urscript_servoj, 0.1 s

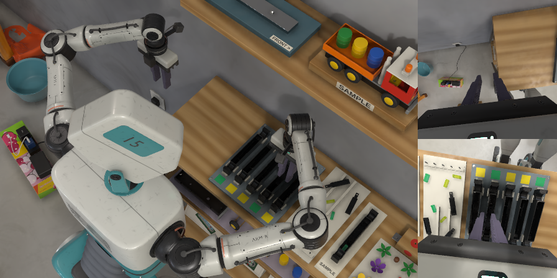R joints 100 38 -98 87 102 -93 -132, 489 -203 55, -10 -1 -99, -3 100 -1, 19. L joints 101 56 -82 104 100 -105 -129, 438 281 132, 0 0 -100, 3 -100 0, 35. Torso joints 247. Base. Camera -254 -656 1734, 35 37 -86, 70 -71 -2
servoj([1.7488, 0.6567, -1.7025, 1.5268, 1.7819, -1.6279, -2.3112]) # right
rq_move(217) # right
servoj([1.7542, 0.9830, -1.4239, 1.8110, 1.7492, -1.8316, -2.2498]) # left
rq_move(186) # left
set_torso([0.247])
set_base([0.000, 0.000, 0.0000])

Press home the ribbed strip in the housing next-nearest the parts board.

servoj([1.7533, 0.7255, -1.7085, 1.6500, 1.7060, -1.5511, -2.2582]) # right
servoj([1.7525, 0.9836, -1.4248, 1.8104, 1.7474, -1.8299, -2.2514]) # left
set_base([0.000, 0.000, 0.0004])
